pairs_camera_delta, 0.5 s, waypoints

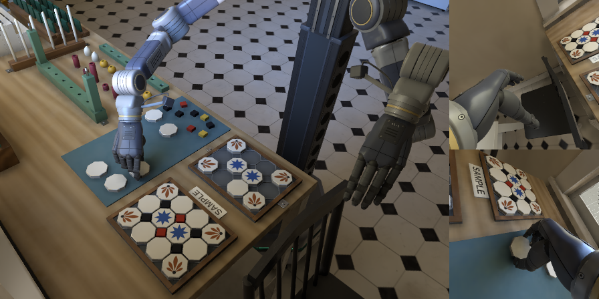R -240 51 979, -4 72 69, 2 70 -72, 35, tips 15 12 124, 15 80 126, 6 43 74, -10 40 66, -21 39 59. L 271 57 692, -4 72 69, 56 -56 61, 96, tips 15 12 123, 21 -106 124, 4 -106 125, -13 -107 122, -28 -104 102. Base. Camera 741, 4 -72 -69

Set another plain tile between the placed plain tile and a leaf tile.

R: position x=+7 y=-13 z=-13 rotation rx=+0.1 ry=-0.5 rz=-0.6 grip=-17 thumb thumb_x=+1 thumb_y=+14 thumb_z=-1 index index_x=+1 index_y=-13 index_z=-2 middle middle_x=+0 middle_y=+0 middle_z=-5 ring ring_x=+0 ring_y=+0 ring_z=-5 little little_x=+1 little_y=+1 little_z=-5 | L: position x=+0 y=+0 z=+0 rotation rx=-0.1 ry=+0.5 rz=+0.2 | base forward=+0 left=+0 turn_left=+0.0
